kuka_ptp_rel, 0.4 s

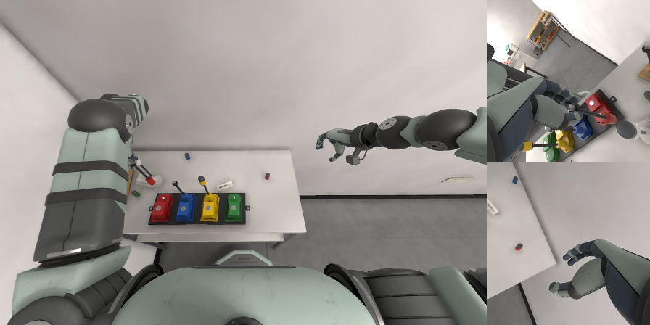R joints 169 48 6 126 23 -7 -53, 452 -275 1129, 0 1 -100, 91 42 0, 43, tips 13 11 104, 20 67 106, 6 67 105, -8 34 55. L joints 110 8 -15 55 67 -94 100, 456 401 1062, 0 0 -100, 100 8 0, 13, tips 13 -27 104, 20 -52 105, 5 -52 105, -8 -36 47. Torso joints 835. Base. Head 0 56. Camera 129 -5 1556, 55 0 -83, 0 -100 0

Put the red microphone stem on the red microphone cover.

R: PTP_REL {A1 -0.32, A2 0.22, A3 -0.18, A4 -0.54, A5 -0.17, A6 -0.26, A7 -0.45}
R: GRIP(43.7)
L: PTP_REL {A1 0.10, A2 0.31, A3 1.35, A4 0.41, A5 2.09, A6 -0.27, A7 0.96}
L: GRIP(0.0)
SET_base({forward -0.1, left 0.1, turn_left 0.04})
